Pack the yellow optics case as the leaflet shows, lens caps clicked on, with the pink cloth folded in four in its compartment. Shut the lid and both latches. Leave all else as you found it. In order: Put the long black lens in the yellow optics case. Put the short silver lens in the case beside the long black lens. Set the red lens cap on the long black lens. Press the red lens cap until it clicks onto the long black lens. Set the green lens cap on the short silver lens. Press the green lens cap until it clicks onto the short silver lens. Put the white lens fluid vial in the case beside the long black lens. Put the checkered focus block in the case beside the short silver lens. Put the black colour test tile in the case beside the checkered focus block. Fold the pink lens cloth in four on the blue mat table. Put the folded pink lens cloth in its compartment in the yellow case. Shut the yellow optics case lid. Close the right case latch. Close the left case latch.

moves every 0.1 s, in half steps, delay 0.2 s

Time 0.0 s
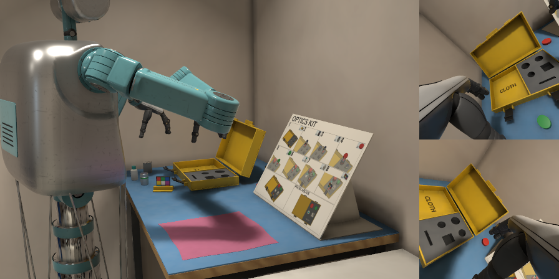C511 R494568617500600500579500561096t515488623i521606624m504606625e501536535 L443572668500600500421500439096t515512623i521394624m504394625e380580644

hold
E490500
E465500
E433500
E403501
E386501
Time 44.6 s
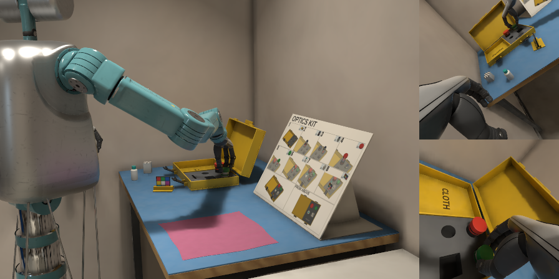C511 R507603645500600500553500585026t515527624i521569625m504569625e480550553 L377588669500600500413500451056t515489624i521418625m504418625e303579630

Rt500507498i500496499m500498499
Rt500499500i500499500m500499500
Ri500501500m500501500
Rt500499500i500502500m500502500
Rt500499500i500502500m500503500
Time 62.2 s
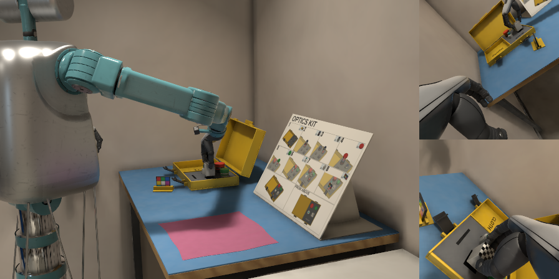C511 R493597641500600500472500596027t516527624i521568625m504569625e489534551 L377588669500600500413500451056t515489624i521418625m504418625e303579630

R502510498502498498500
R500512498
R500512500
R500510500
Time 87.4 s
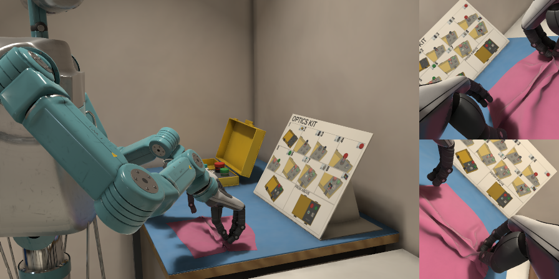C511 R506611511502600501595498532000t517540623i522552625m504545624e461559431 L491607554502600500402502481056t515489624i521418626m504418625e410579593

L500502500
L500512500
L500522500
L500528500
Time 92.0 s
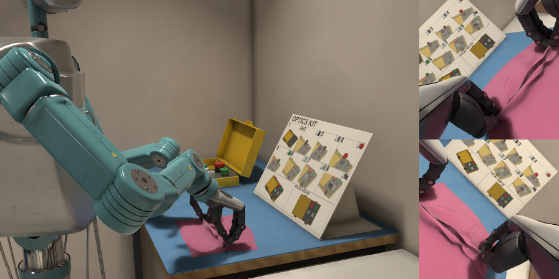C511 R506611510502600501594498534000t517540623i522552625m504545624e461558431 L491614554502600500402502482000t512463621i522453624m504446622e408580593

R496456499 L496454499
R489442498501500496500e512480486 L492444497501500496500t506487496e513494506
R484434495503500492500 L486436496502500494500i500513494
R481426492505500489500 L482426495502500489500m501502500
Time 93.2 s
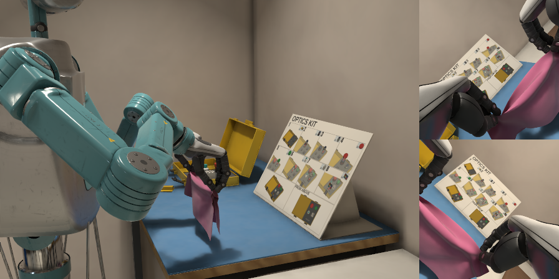C511 R498577508519598508591480536000t517540623i522552625m504545624e464549422 L484576552520598503404520483000t513462622i525456624m504448624e414578592

R500500500
Lm500503499
hold
hold
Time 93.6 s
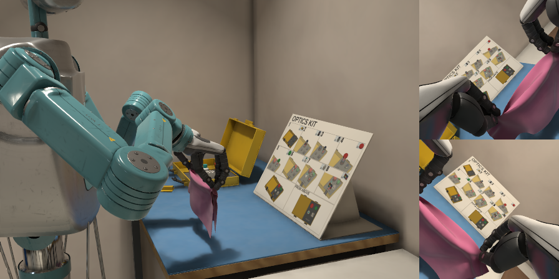C511 R498576508519598508591479536000t517540623i522552625m504545624e465549423 L483575551520598503404521483000t512462622i524456623m504448624e414578592

hold
hold
hold
hold
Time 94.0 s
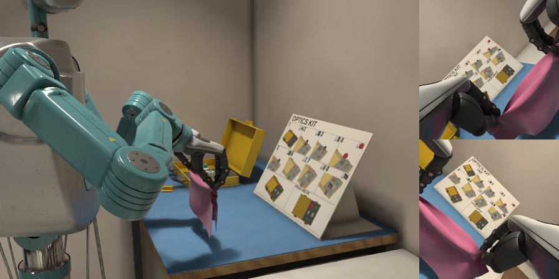C511 R498576508519598508591479536000t517540623i522552625m504545624e465549423 L483576552520598503404521483000t512462622i524456623m504448624e414578592

hold
hold
hold
hold
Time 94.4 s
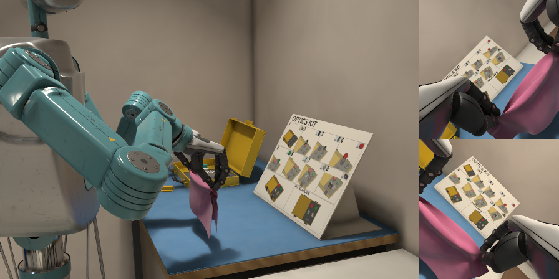C511 R498576508519598508591479536000t517540623i522552625m504545624e465549423 L483576552520598503404521483000t512462622i524456623m504448624e414578592

R506516502498502503500 L505516503499498504500
R514532504497502508500 L511532509499496509500
R523544508495502511500 L520542513497496512500e499498509
R529546510495502516500 L528546516497496515500
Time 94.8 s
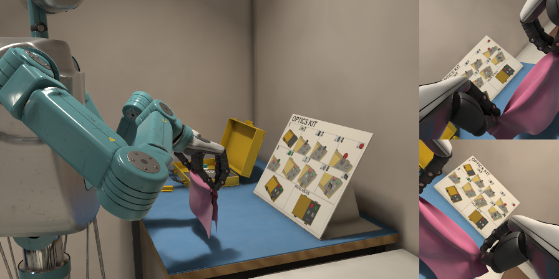C511 R499577508518598507591480536000t517540623i522552625m504545624e465549423 L484577552519598503403520483000t512462622i524456623m504448624e414578592

R539544514493502517500 L538544518498496518500
R548542515492500519500 L547542516497498519500
R549540516492500519500 L549540516494500520500
R549540516492500519500 L549540516494502520500
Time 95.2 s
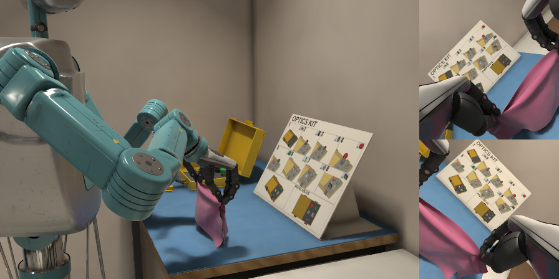C511 R504586510507600503593492535000t517540623i522552625m504545624e466551428 L489586555508600502402508480000t512462622i524456623m504448624e415577593

R549540516492500519500 L549542516497502519500e543476511
R549544516494500520500 L549544516497500519500e548470515
R547546516494500520500 L548544518496500521500e545470508
R545546515492500519500 L546546514496500521500e547468505
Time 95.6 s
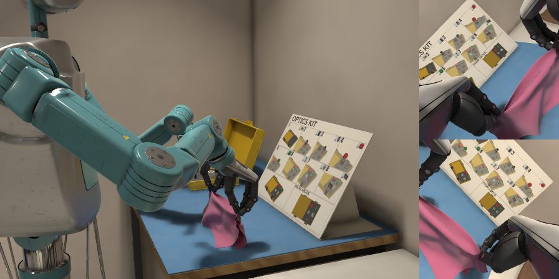C511 R514595513493600497593508535000t517540623i522552625m504545624e470550437 L499595558493600499402492480000t512462622i524456623m504448624e423574592

R546546514492500519500 L545546515496500521500e547468498
R544546513492500519500 L545546515494500520500e545472487
R538540511495500516500 L538540511496500517500
R529532507495500511500i498490496m501496498 L529532510498500513500
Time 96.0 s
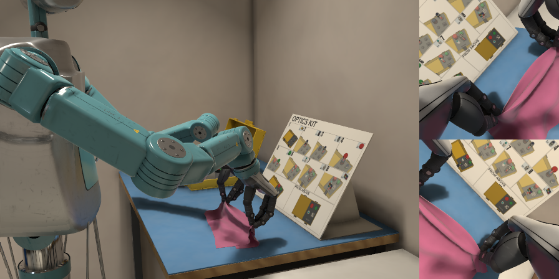C511 R524605517477597491591524535000t517541623i522552625m504545624e474549450 L508605561476597495405476480000t512462622i524456623m504448624e433567593

R517518504497502505500t499507498i498496498m501502500 L517516507t504493498i497503499m500499500
R506506499499502502500t498495501i499507500m500514501 Lt503503501i498490502m500491501
R501500498t498486502i500514501m500520502 L500500500t503511502i499478503m500485501
Rt498484502i500514500m500516500 L498500499500500500500t504513502i499477502m500486501
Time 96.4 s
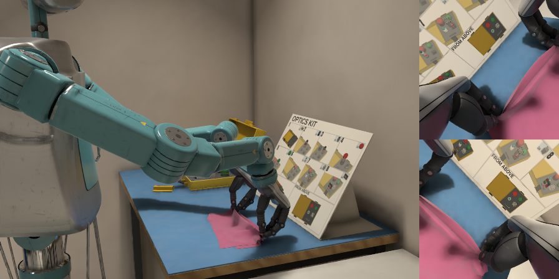C511 R530612519468594488588534534000t517541623i522552625m504545624e475546463 L515612564466594493408466481000t512462622i524456624m504448624e440562589

Rm500512500 Li499482499
Rt500495500i500504500m500505500 Lt500504500i499493498m500497500
Rt500499500 Li499499499
R500498500 L502498501
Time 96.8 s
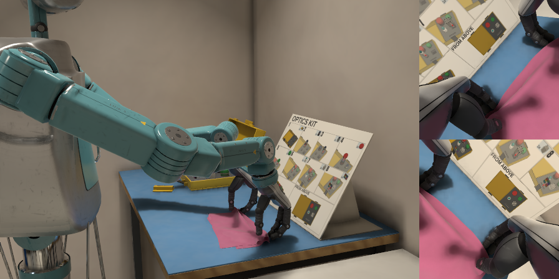C511 R530612519468594488588534533023t515527624i521567625m504564625e475546463 L514612564466594493408466481025t515473624i522434626m504433625e440562589

R503486499502500494500 L504486501501500496500
R506472502505498489500t500498500i500502500m500503500 L506472502502500489500t500503500i500497500m500497500
R499468502506494487500t500492500i500508500m500508500 L505468503503504485500t500509500i500491500m500491500
R489472498506488487500t500487500i500513500m500513500 L505472503503510485500t500513500i500486500m500487500
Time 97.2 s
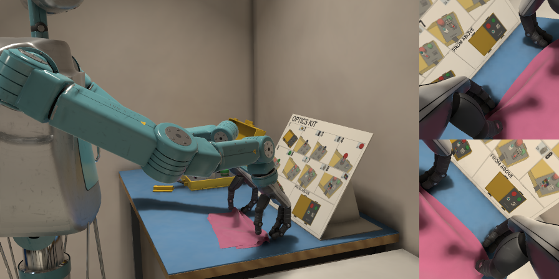C511 R530611519470595489589532533026t515526624i521568625m504567626e476546462 L515611564468594493408467481026t515474624i521433625m504433625e440562590

R476482493508478488500m500511500e494504443 L504482501500518486500m500489500
R463490490509470489500 L501488498498526484500
R457492489509466489500t500497500 L500490500498532484500
R456492487509466489500 L500492500498532484500
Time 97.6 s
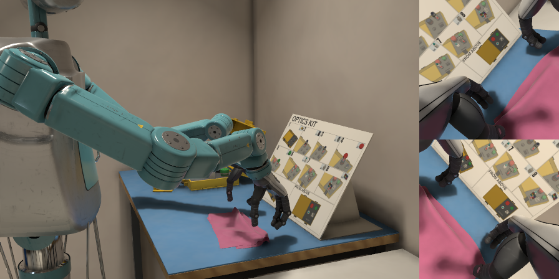C511 R528605518480598491588522543048t515515624i521579625m504579626e475547452 L517605564478597497403478487049t515485624i521421625m504421625e438563593

R456492487509466489500 L500492500498532484500
R456492487509466489500 L501492498498532484500
R456494490509466489500 L501494496498532484500
R458496494508466491500 L501496491499532487500
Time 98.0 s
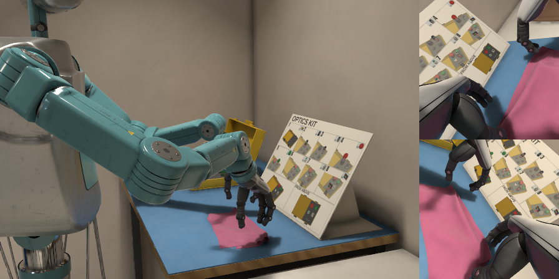C511 R519603516491599494575511565053t515513624i521581625m504581626e471549438 L517603564489599500401489511054t515487624i521419625m504419625e434565599

R464496500507464490500 L502498487499532490500
R468498508506464492500 L505498482499534494500
R472502517503464492500 L504502476498534496500
R474504521500464493500 L504502472498534499500
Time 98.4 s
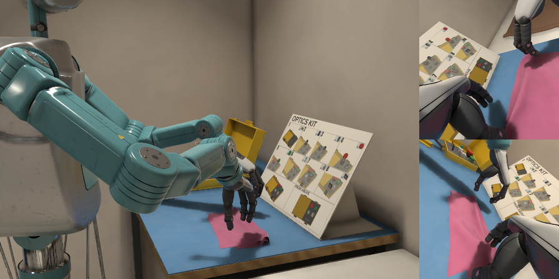C511 R512602514499600498559502581053t515512624i521581625m504581626e468549429 L518602563498600500405498532054t515487624i521419625m504419625e432564603

R476504525500464493500 L505504470500536500500
R478504529500464493500 L505504467498536499500
R479504532500464493500 L506504466498536499500
R477504531500462493500 L506504466500536500500
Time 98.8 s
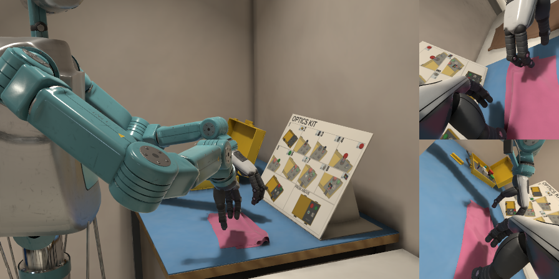C511 R505603519506600501531497595053t515512624i521581625m504581626e468548429 L519603557500600500418500558054t515487624i521419625m504419625e435562602

R477504528500462493500 L506504466500536500500
R478506529500464493500 L506504466498534499500
R477506531500464493500e513494523 L505506467498534499500
R480504527500466493500 L504506469500534500500
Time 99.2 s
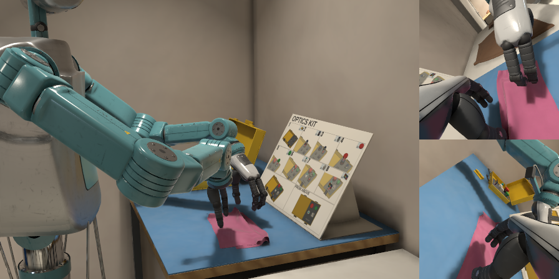C511 R501604525511599503504497600053t515512624i521581625m504581626e471548434 L520604549501600499437501578054t515487624i521419625m504419625e441558598

R484502521502472494500 L505502474500526500500
R488502514501482496500 L502500482500518500500
R494500508501490498500 L501502491
R498500503
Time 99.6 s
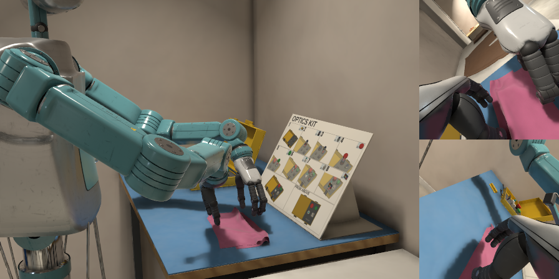C511 R497605531515599507479497598053t515512624i521581625m504581626e473547439 L521604542501600498457502590054t515487624i521419625m504419625e447555591

R500500500500500500500 L500500500
hold
hold
R497500498 L498506489500504500500
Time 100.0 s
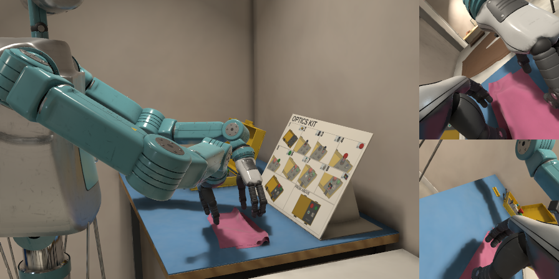C511 R496605532516598508475497597053t515512624i521581625m504581626e473547440 L521605541500600498460502592054t515487624i521419625m504419625e448554590

R492500497 L493512474500510500500
R487502498 L485518454500516500500
R482500498 L481526442500520500500
R481500497 L483534450500516500500
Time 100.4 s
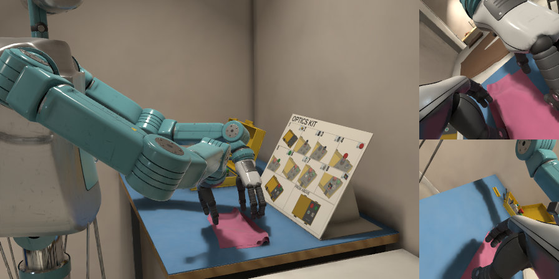C511 R495605532516598508475497597053t515512624i521581625m504581626e473547439 L521606539500600498463502593054t515487624i521419625m504419625e448554588

R481500497 L489536469500510500500
R485500497 L496532488
R489500498 L499522497
L500510500
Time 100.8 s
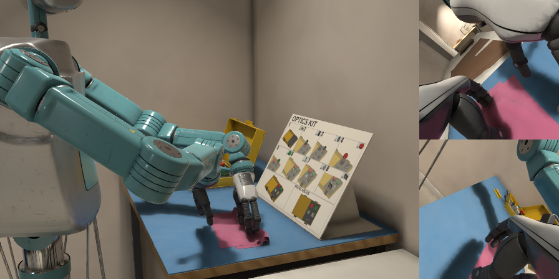C511 R491605532516598508475497597053t515512624i521581625m504581626e472548438 L517613529500600499474501597054t515487624i521419625m504419625e449555580

L499508502
hold
L499508502500500500500t501499501
hold
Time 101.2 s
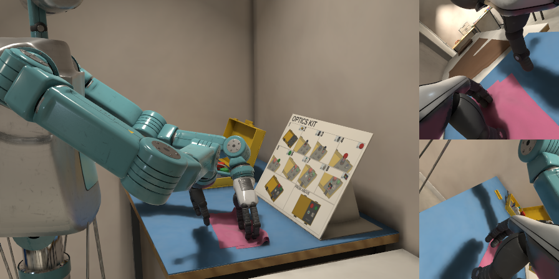C511 R489605531516598508475497597053t515512624i521581625m504581626e472548437 L517615528500600499475501597055t515488624i521419625m504419625e449554579

R500500500 L503508502500498500500
L508508503500494500500
L511508505499492502500
L513508506499492502500t499498500
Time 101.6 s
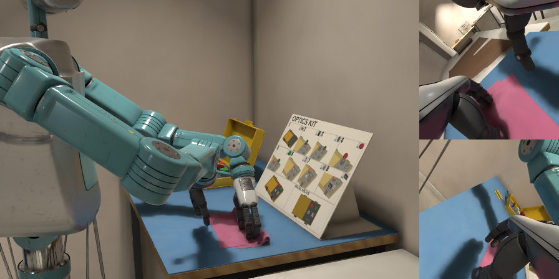C511 R489605531516598508475497597053t515512624i521581625m504581626e472548437 L518615528501600500474501596055t516489625i521419625m504419625e450554578

L514508504498492499500t498498500
L512508503498492499500t497498500e504492501
L512508503498492499500e506488502
L513508506498492499500t496497500e507492500
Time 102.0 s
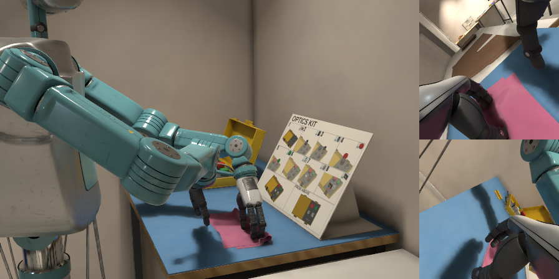C511 R489605531516598508475497597053t515512624i521581625m504581626e472548437 L520615528500600499468501595055t518489625i521419625m504419625e451553577

L511508505497492501500e507494497
L512508503500492500500t496497499e505494496
L514508504498494499500e505494496
L514508504498494499500t496498499e505494496
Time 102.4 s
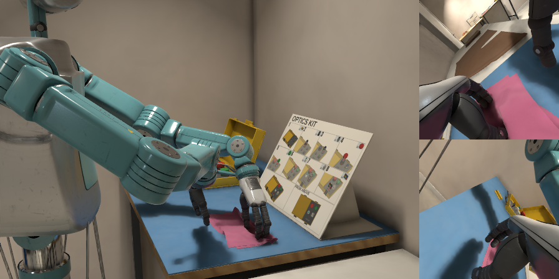C511 R489605531516598508475497597053t515512624i521581625m504581626e472548437 L523615529500600499462500593055t517488625i521419625m504419625e452550577

L511508505500492500500e505492496
L509508504500492500500t498499500e505492496
L507508504e502496497
Lt499500501m500499501e501500498
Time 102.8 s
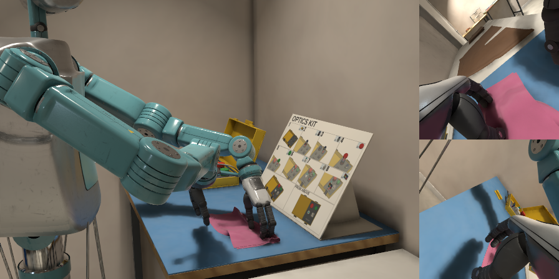C511 R489604531516598508475497597053t515512624i521581625m504581626e472548437 L525615529500600500458501591053t514487624i521419625m504419625e454548576

Lt499500501
hold
Lt499500500
R503500502 L499504504
R509502504 L499492504t500501500
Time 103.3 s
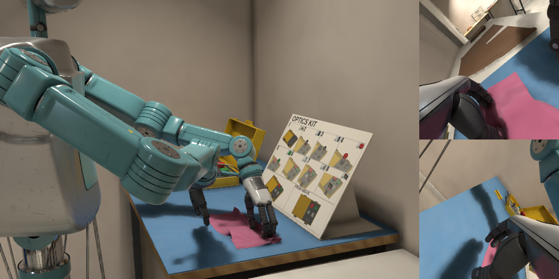C511 R489605531516598508475497597053t515512624i521581625m504581626e472548437 L526615529501600500457501590053t514487625i521419625m504419625e454547576

R518502509 L500478507e501496527
R529500514500502500500 L500464514t501501500e503492538
R536500519 L500460529497502501500t501501500
R537502520 L500470550497504501500
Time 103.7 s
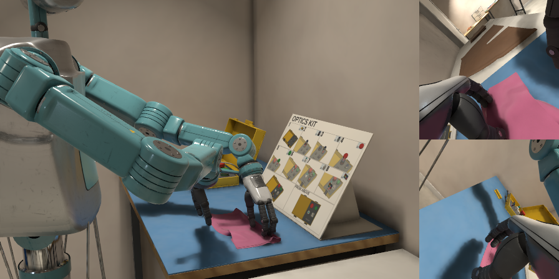C511 R491605532516598508475497597053t515512624i521581625m504581626e472548438 L526613530501600500457501590054t514487625i521419625m504418626e454547579

R533502519 L502482559500506500500
R524502514 L501490549500504500500
R514500507 L502492530
R506500502
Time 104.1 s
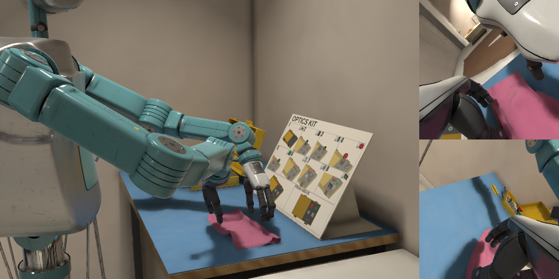C511 R499605536516598507476497597053t515512624i521581625m504581626e474547445 L526606539501600499459501591054t515488625i521419625m504418626e454546588

L501500503
hold
hold
R500508500499498502500t500503500i500499500m500499500 L498508499500498500500t501499500i500501501m500501500
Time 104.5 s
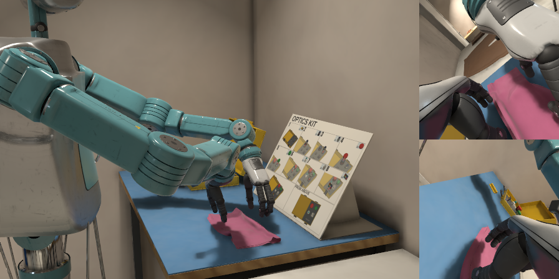C511 R501605537516598507476497597053t515512624i521581625m504581626e474547446 L527605543501600499460502591054t515488625i521419625m504418626e453546590

R503516499497494505500t501507500i500496500m500497500 L498518499500496500500t501494499i500504500m500503499
R504526501494488506500t500503500i500498500m500499500 L497532498502492501500t500498500i500502500m500502500
R504534501493484507500t500499500m500499500 L497538498502488501500t500494499i500504499m500503499
R503534499493486507500i500501500 L497534498502490501500t500501500i500499500m500501500
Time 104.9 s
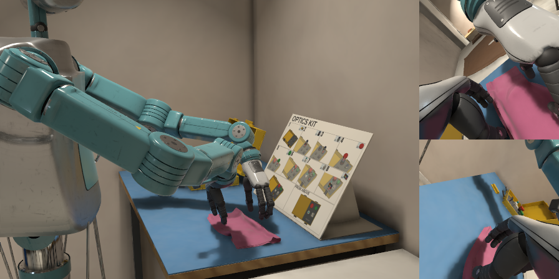C511 R501608537513599506473498596048t515516625i521579625m504579626e474548448 L526608543501600499458501591050t515485624i521421625m504420625e453547590

R503526499496490507500t500498500 L497526501i500499500m499500500
R503520499498494503500 L498518499500498500500m500499500
R501518498 L500514500
R500512500 L500510500
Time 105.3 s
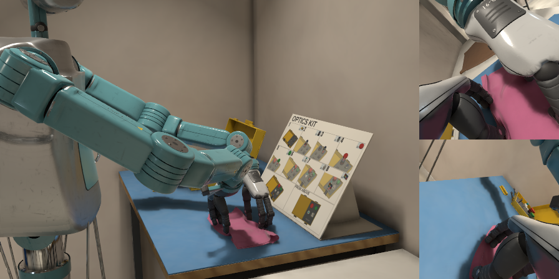C511 R502614537508600503464500593050t515514624i521579625m504579626e474549455 L525614543500600500453500588048t515484624i521421625m504421625e452549588

hold
hold
L499510502t500500501
Ri500502501
Ri500503501 Lt501500501i500499501
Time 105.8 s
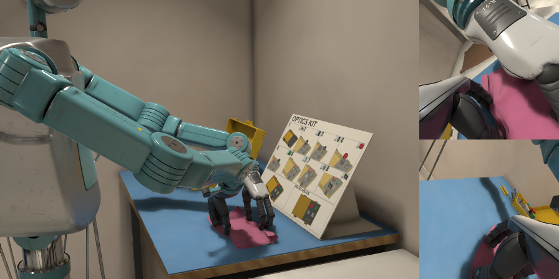C511 R501614537508600504463500593050t515514624i521578625m504579626e474550456 L526615542500600500452500588050t515486624i521421625m504421625e452549587

hold
Rt500506500i500496500m500494500 Lt500495500i500505500m500505500
Ri500495500 Li500506500
Rm500494500
Rt500505500i500495500m500494500 Lt500495500i500506500m500504501
Rt500505500i500494500m500494500 Li500506500m500504501
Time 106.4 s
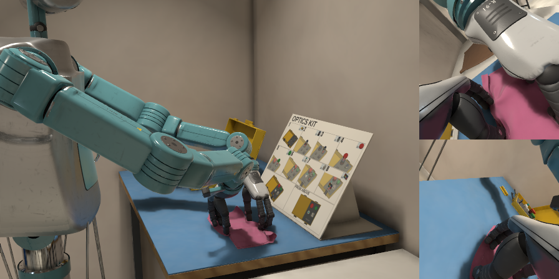C511 R501614537508600504463499593045t515516625i521577626m504574626e474550456 L526615543500600500452500588045t515485625i521425626m504425625e452549587

Rm500494500 Li500507500m500505500
Rt501506500i500494500m500494500 Lt500494500i500507500m500506500
Rt501506500i500493500m500494500 Li500507499m500506499
Rt501506500m500494500 Lt500498500i500508500m500506500
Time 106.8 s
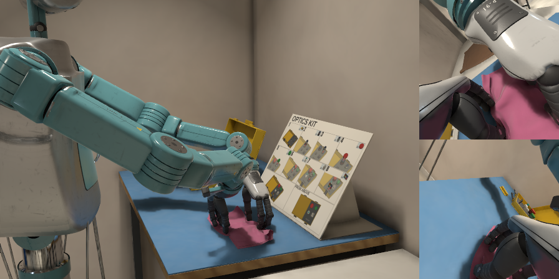C511 R501614538508600504463499593037t515519625i521575626m504567626e474550456 L526614543500600500452500588040t515485625i521430626m504430626e452549587

Rt500506499i500491499m500494499 Li500507500m500506500
Rt500506500i500490499m500494500 Li500506500m500505500
Rt500506500m500494500 Li500508499m500505499
Rm500495500 Li500508499m500506500
